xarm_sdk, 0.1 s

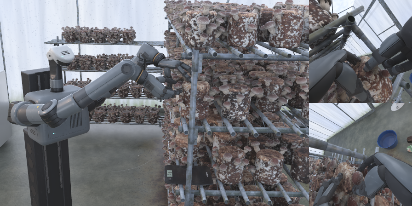R 644 221 1303, 23 96 -16, 74 -28 -61, 22, tips 17 20 124, 26 73 125, 6 44 75, -13 40 67. L 630 269 1308, 47 15 -87, -85 -17 -49, 96, tips 17 13 122, 29 -106 123, 6 -108 124, -18 -107 121. Camera 1543 -809 1664, -67 68 -30, 71 71 2
right.set_servo_cartesian([644.3, 221.4, 1302.7, -104.7, -50.9, -2.2])
right.set_gripper_position(194)
right.move_thumb(17.1, 19.8, 123.8)
right.move_index(25.9, 72.7, 125.2)
right.move_middle(5.6, 43.8, 74.7)
right.move_ring(-13.1, 40.2, 66.7)
left.set_servo_cartesian([630.3, 269.0, 1307.7, -150.5, 2.6, -77.1])
left.set_gripper_position(850)
left.move_thumb(16.8, 12.8, 121.9)
left.move_index(29.1, -106.4, 123.3)
left.move_middle(5.6, -107.8, 124.4)
left.move_ring(-18.0, -107.2, 121.0)

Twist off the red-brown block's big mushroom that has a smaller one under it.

right.set_servo_cartesian([645.7, 222.2, 1301.8, -104.8, -50.8, -2.2])
right.set_gripper_position(119)
right.move_thumb(17.1, 25.6, 123.8)
right.move_index(25.9, 66.9, 125.1)
right.move_middle(5.6, 43.8, 74.3)
right.move_ring(-13.1, 40.2, 66.8)
left.set_servo_cartesian([631.1, 269.9, 1294.7, -153.1, 2.9, -77.1])
left.set_gripper_position(787)
left.move_thumb(16.8, 12.6, 122.0)
left.move_index(28.1, -92.4, 127.3)
left.move_middle(5.6, -93.1, 126.2)
left.move_ring(-18.0, -107.0, 121.0)
